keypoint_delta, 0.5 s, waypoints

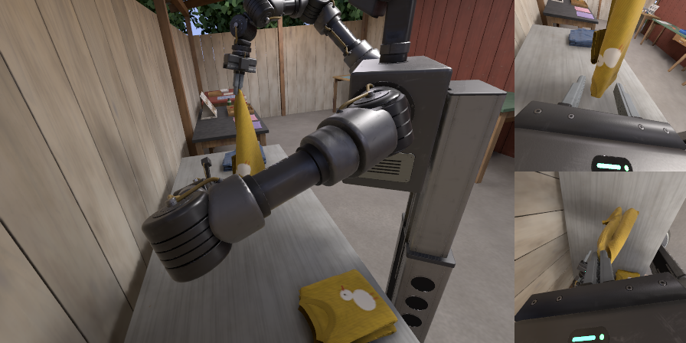R -87 133 937, -22 97 -11, 86 25 44, 3. L -143 409 747, 17 34 92, 98 1 -19, 52. Base. Camera 680, -4 45 89, 100 9 0

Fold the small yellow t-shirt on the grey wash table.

R492500509522500481506498487 L501510510496498501504498499 B500500500
